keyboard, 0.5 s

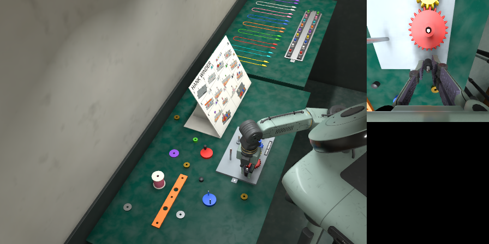R 184 1316 946, 0 100 0, 90 0 -43, 17. Base. Camera 1361, -4 73 69, 100 6 0

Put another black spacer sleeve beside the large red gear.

> f5 x17
